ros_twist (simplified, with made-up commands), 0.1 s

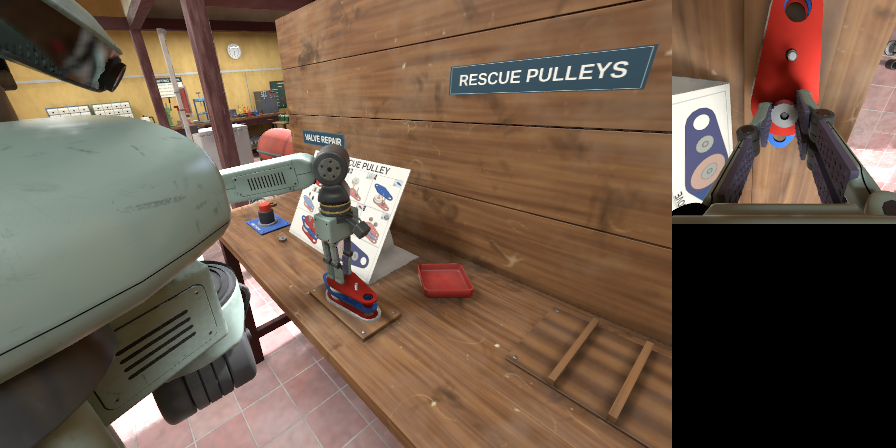R 573 34 81, 1 0 -100, -98 18 -1, 23. Base. Camera 123 -324 467, 71 57 -42, 59 -80 -8

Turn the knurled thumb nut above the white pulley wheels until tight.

twist: {linear: {x: 0.000, y: 0.000, z: 0.000}, angular: {x: -0.01, y: 0.01, z: -2.11}}
gripper: {position: 0.013}
cmd_vel: {linear: {x: 0.000, y: 0.000}, angular: {z: 0.00}}
